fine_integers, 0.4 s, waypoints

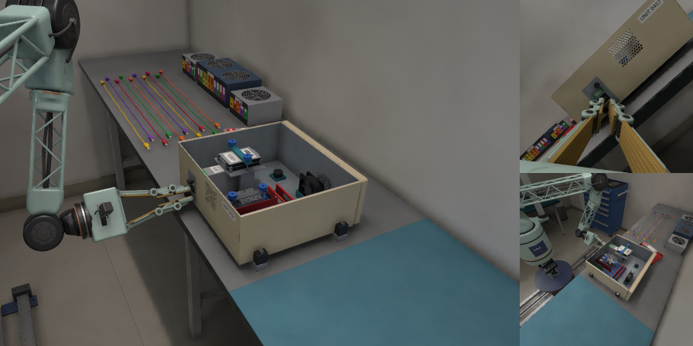R 606 378 841, 100 0 -1, -1 -62 -78, 13. Base. Camera 282 -554 1512, 44 73 -52, 87 -49 5
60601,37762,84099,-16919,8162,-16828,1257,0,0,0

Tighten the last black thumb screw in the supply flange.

60530,37985,84298,-18811,5917,-18745,2756,2,5,-1
